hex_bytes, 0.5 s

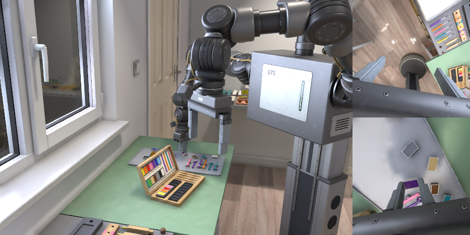R 47 709 1715, 0 100 0, 60 0 80, 30. L 81 298 796, 0 100 0, -53 0 85, 110. Base. Camera 756, 1 29 96, 100 -2 0

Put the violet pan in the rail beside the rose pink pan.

4745A9720806815C3BBE5800800800800800800000800800800
